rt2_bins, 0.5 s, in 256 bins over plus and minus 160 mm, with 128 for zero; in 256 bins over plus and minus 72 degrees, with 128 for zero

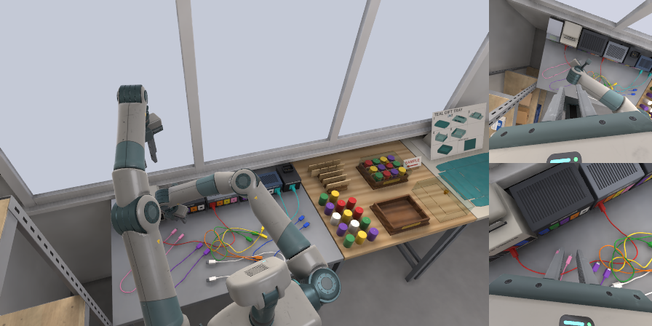R 692 38 113, 21 -23 -95, -73 -68 1, 30. L 644 118 574, 0 0 -100, 25 -97 0, 30. Base. Camera -183 212 1348, 61 -35 -71, -47 -88 3

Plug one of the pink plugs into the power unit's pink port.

0 137 154 91 126 126 108 196 128 129 128 127 127 128 196 128 128 128
